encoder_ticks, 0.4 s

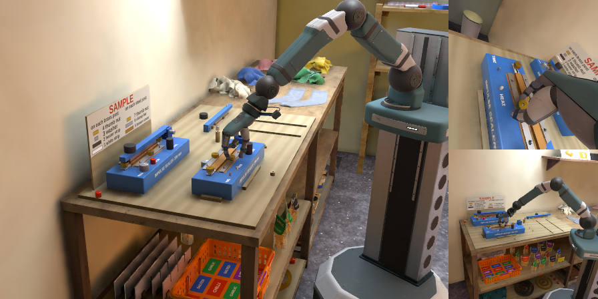R joints 19 43 90 10 0, 688 -204 97, 0 0 -100, 94 -33 0, 14, tips 16 27 124, 16 69 126, 7 44 74. Torso joints 642. Base. Camera 1692 868 701, -62 -69 -37, -75 66 1
2269,2539,3067,2165,2048,14,16,27,124,16,69,126,7,44,74,642,0,0,2048

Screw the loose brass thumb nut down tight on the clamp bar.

2286,2538,3068,2164,2045,14,15,27,124,15,65,125,7,43,73,642,0,0,2047
